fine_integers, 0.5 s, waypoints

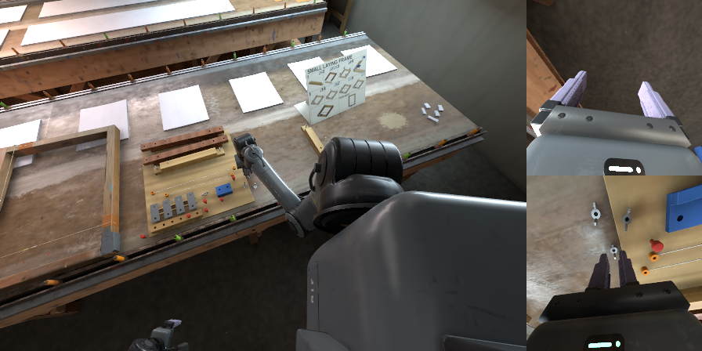R 302 -548 834, 0 0 -100, 92 39 0, 20. L 463 128 783, 0 0 -100, 0 100 0, 94. Base. Head -83 60. Camera 168 -66 1654, 6 -49 -87, -99 -12 0
30182,-54791,83394,17389,26113,38,1985,46339,12804,78323,-3,-31416,0,9400,0,0,0,-14509,10515

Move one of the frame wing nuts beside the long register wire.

30133,-54707,80867,17618,26046,-53,1985,46334,12800,78333,-5,-31415,-12,9400,20,33,-4,-14506,10516
